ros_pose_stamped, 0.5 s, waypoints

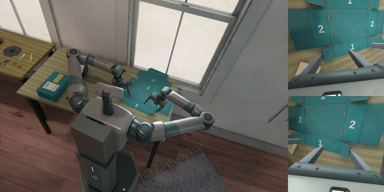R 459 -154 846, 1 34 -94, -5 -94 -34, 109. L 471 102 846, -1 -34 -94, -4 -94 34, 110. Base. Camera -504 -365 2178, 61 18 -77, 40 -91 11
right_pose: {position: {x: 0.4588, y: -0.1535, z: 0.8458}, orientation: {x: -0.985, y: 0.024, z: -0.003, w: 0.174}}
right_gripper: {position: 0.1086}
left_pose: {position: {x: 0.4713, y: 0.1023, z: 0.8465}, orientation: {x: 0.985, y: -0.020, z: -0.003, w: 0.173}}
left_gripper: {position: 0.1096}
base: {forward: 0.0000, left: 0.0000, turn_left: 0.000}

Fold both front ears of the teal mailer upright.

right_pose: {position: {x: 0.4612, y: -0.1056, z: 0.8673}, orientation: {x: -0.984, y: 0.024, z: -0.001, w: 0.177}}
right_gripper: {position: 0.0804}
left_pose: {position: {x: 0.4694, y: 0.0542, z: 0.8676}, orientation: {x: 0.985, y: -0.021, z: -0.004, w: 0.173}}
left_gripper: {position: 0.0795}
base: {forward: 0.0002, left: 0.0001, turn_left: 0.000}
